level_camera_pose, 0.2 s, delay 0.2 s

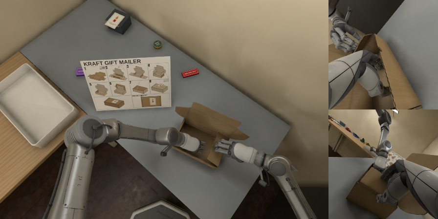R 258 921 135, -41 89 21, -80 -46 39, 51, tips 13 17 134, 25 84 135, 6 85 135, -11 85 131. L 124 1009 190, 13 95 28, -93 2 37, 71, tips 12 -13 134, 24 -107 134, 6 -93 135, -12 -94 131. Base. Camera 1026, -1 93 35, 100 2 0
R565730284459589521420454539051t500500500i500500500m500500500r500500500 L531752297513595528407502537071t500500500i500500500m500500500r500500500 B500500500

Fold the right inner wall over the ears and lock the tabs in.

R562738285466592517417462541049t500503500i500499500m501500500 L530755298511595529407500537068t499501500i501508501m500501500
